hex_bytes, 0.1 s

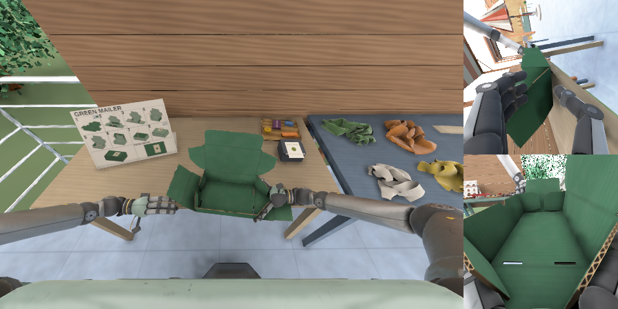R 90 653 317, -99 11 4, 4 -2 100, 126, tips 0 -101 126, 23 100 130, 0 93 134, -23 94 134. L -242 623 255, 98 18 5, -19 96 23, 45, tips 0 32 145, 23 -31 147, 0 -30 147, -23 -29 146. Base. Head 0 49. Camera 1461, 0 75 66, 100 0 0

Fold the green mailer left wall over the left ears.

7FE8058018008008000008008008008008008008008008008008008007577848837C28DB79BA4A8008008008008008008008008008007F1806800800800800800
